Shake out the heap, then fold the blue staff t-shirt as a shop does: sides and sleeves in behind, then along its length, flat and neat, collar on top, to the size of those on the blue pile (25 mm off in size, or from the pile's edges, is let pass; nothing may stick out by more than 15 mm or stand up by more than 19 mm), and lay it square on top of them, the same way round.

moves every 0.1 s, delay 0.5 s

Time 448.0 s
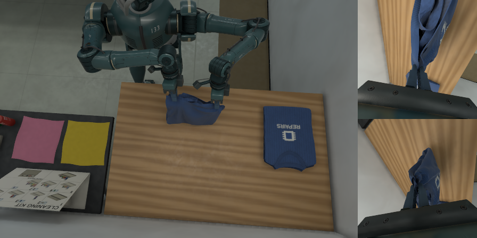C577 R497725325509589455521542588007e417689354 L543728316508591458521539590005e584702393

hold
hold
hold
hold
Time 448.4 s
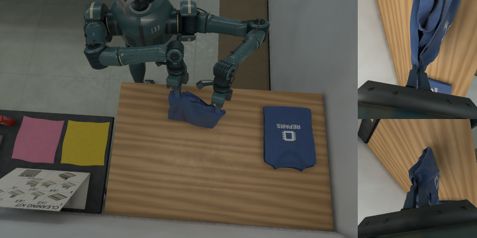C577 R500725328503589455536541584007e424688357 L544728312503589455536542583005e585704393

hold
hold
hold
R500498500 L500498500
R500492500e500491501 L500492500e500493499
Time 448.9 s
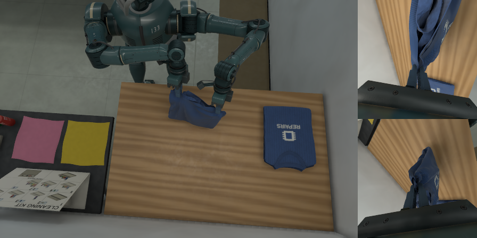C577 R501725329502589455538541583007e425687357 L544728311502589454538542583005e585704393

R500484500e500482501 L500483500e500484500
R499477500e500478501 L500477500e499478500
R499475500e501478502 L500475500e499478499
R500477500e501479501 L500477500e499480499
R501480501e501480500 L500480500e500480500
R500481500e501481499 L500482500e500481500
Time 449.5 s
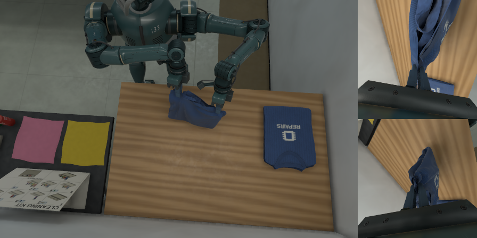C577 R501723329503589455538541583007e425686358 L544727311502589454538541583005e585703393

R500486500e500482499 L500485500e501482501
R500493500e500489498 Le501489501
hold
hold
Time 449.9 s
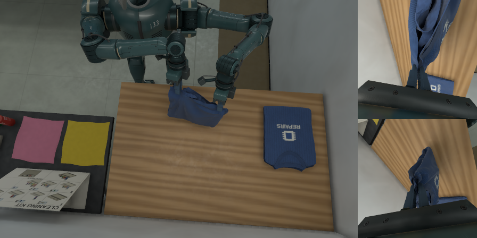C577 R500713329502589455538541583007e425676358 L544716311502589454538541583005e585694393

hold
hold
hold
hold
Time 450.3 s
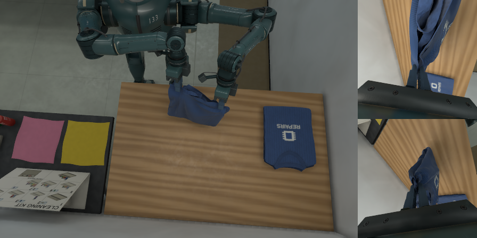C577 R501707329503589455538541583007e425669358 L544710311502589454538542583005e585687393

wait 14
B501503501
B501506503
B502509504
B503512506
B504516507
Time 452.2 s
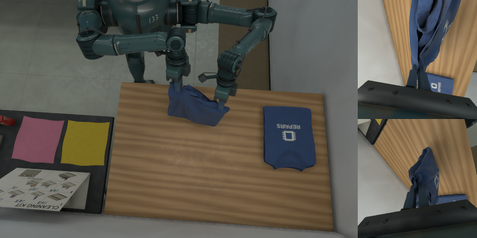C577 R501707329502589455538541583007e425670357 L544711311502589454538541583005e585687393

B504519508
B505522509
B505524511
B506526512
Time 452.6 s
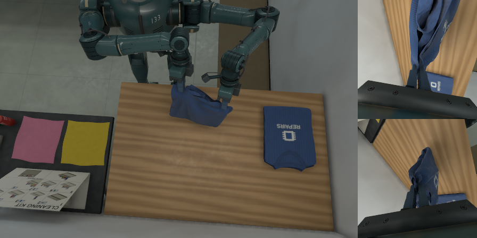C577 R504707328503589455537541583007e428670357 L548711311503589454537541583005e587687393

B506529513
B507531514
B507533515
B508534516
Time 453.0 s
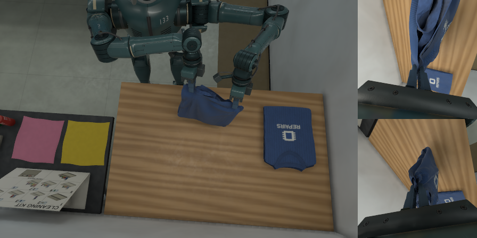C577 R514707328504589455535541584007e438670354 L558711312504589454536541584005e596687395

B508536517
B508538517
B508539517
B508539517
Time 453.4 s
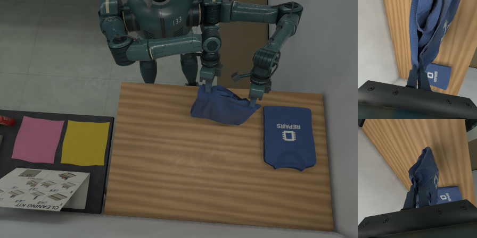C577 R533707328506589455532541585007e454670351 L578711314506589455532541585005e610687398

B508539517
B509539518
B509539518
R500500500 B508538517
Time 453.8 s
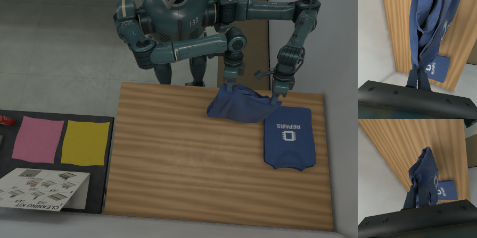C577 R555707329508589455527541587007e474670348 L600711317508589455527541587005e628687403

B508538517
B508537517
B508535516
B507533515
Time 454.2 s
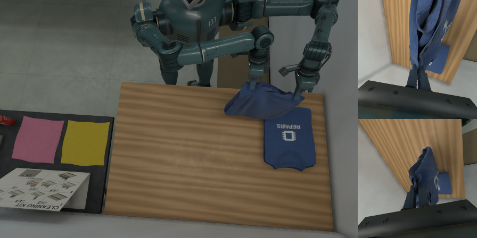C577 R575707330510589456523541588007e496670346 L620711321510589455523541588005e647687408

B507532515
B507530514
B506528512
B506526511
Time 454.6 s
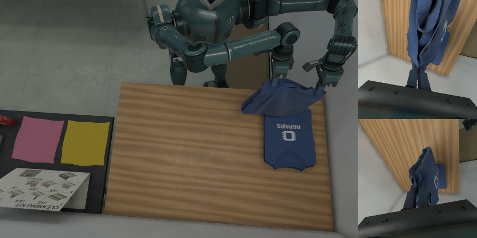C577 R599707334513589456518541589007e517670344 L645711327513589456518542589005e664687415

B505523510
B504520509
B504517508
B504514507
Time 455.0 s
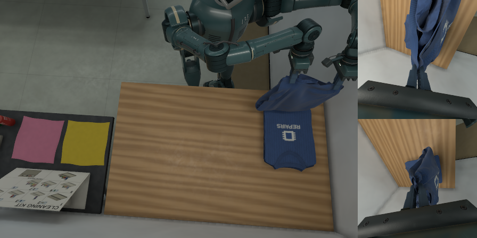C577 R617707337515589457514541590007e535670344 L664711332514589457514542590005e679687421

B503511505
B501508503
B501505502
hold
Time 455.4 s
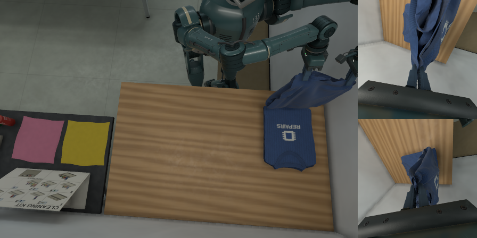C577 R629707340516589457512541590007e548670345 L675711336516589457512541590005e690687426

hold
hold
hold
hold
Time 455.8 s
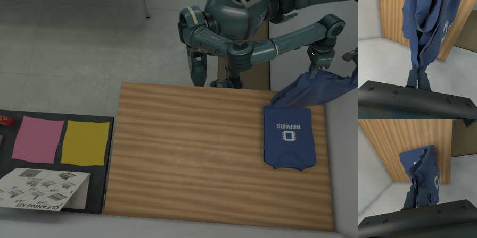C577 R636707342517589458510541591007e554670345 L682711339516589457510541590005e695687429

hold
hold
hold
hold
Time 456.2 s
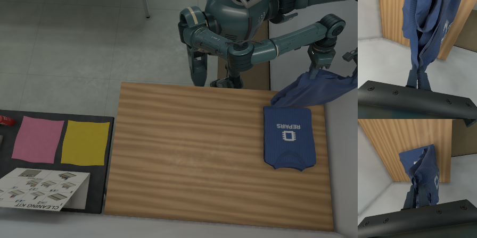C577 R636707341517589458510541591007e555670345 L682711339517589457510541590005e695687429

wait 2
R500502500 L500502500
R500508500e500508500 L500508500e500509500
R500517500e500517500 L500517500e500517500
R500523500e500522499 L500524500e500522501
R500525500e500522499 L500525500e501522501
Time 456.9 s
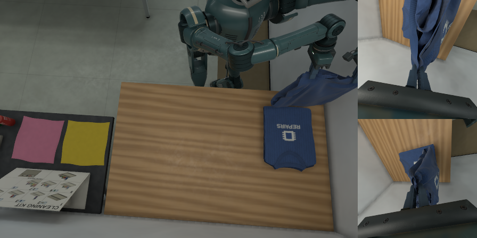C577 R636707341517589458510541591007e555670345 L682711339516589457510541590005e695687429

R500522500e500521500 L500522500e500521500
R500521500e500521500 L500521500e500521500
R500518501e500520501 L500518500e500520500
R500512501e500516502 L500512500e499517499
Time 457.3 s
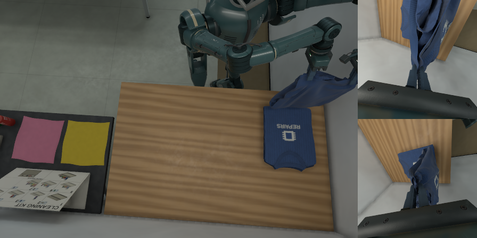C577 R636713341517589458510541591007e555673345 L682716339517589457510541590005e696691429

hold
hold
hold
hold
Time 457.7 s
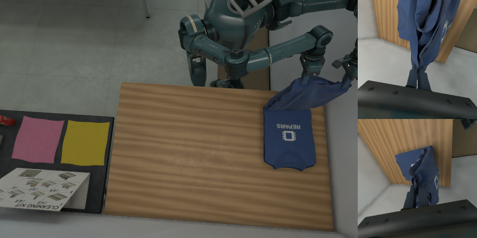C577 R636722341517589458510541591007e555683345 L682725339517589457510541590005e696700430

hold
hold
hold
hold
